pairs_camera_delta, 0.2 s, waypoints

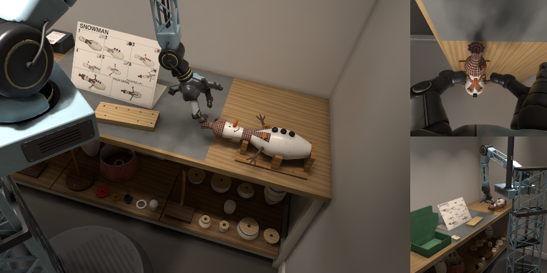R 13 -97 1231, 46 66 59, 25 -73 63, 47, tips 0 -37 158, 30 125 157, 0 34 160, -30 124 157. Base. Camera 961, 10 -70 -71

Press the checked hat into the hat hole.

position x=+1 y=-37 z=-38 rotation rx=+4.2 ry=-3.1 rz=+0.1 grip=+1 thumb thumb_x=+0 thumb_y=+0 thumb_z=+0 index index_x=+0 index_y=+0 index_z=+0 middle middle_x=+0 middle_y=+0 middle_z=+0 ring ring_x=+0 ring_y=+0 ring_z=+0 | base forward=+0 left=+0 turn_left=+0.0
